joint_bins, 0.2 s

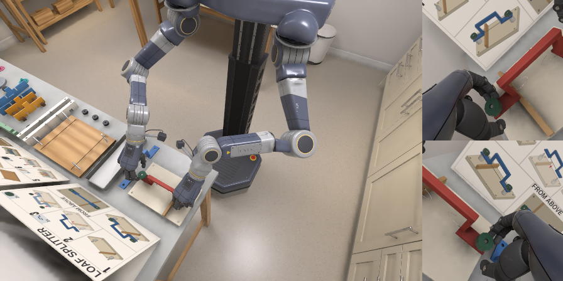R joints 36 53 -76 86 30 -68 38, 582 -125 67, 0 1 -100, 99 13 0, 36, tips 14 22 124, 23 75 125, 6 71 125, -10 40 66, -21 39 59. L joints 32 56 -79 85 31 -67 41, 580 87 68, 0 0 -100, -99 17 0, 37, tips 15 -22 124, 24 -71 125, 7 -76 126, -10 -40 66, -21 -39 59. Torso joints 625. Base. Camera 763 293 847, -48 -27 -84, -50 87 1

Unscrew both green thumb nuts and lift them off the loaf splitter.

112 131 132 116 127 129 134 91 128 128 128 128 128 128 128 128 128 128 128 128 128 128 128 128 131 132 117 134 134 118 89 128 128 128 128 128 128 128 128 128 128 128 128 128 128 128 129 128 128 128
